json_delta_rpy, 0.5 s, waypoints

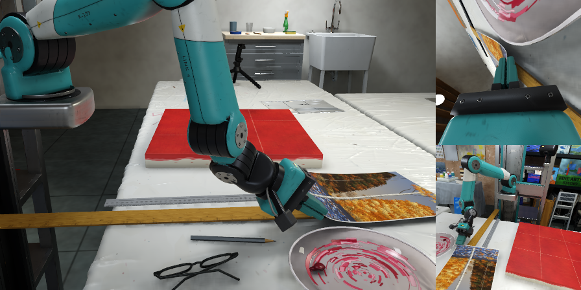R 746 -268 39, 84 3 -55, -55 -2 -84, 2. Camera 511 -900 389, 8 94 -33, 100 -8 1

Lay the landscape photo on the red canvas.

{"arm": {"position": {"x": 6.5, "y": 0.3, "z": 190.3}, "rotation": {"roll": -0.8, "pitch": 18.7, "yaw": 0.2}, "grip": 0.00}}
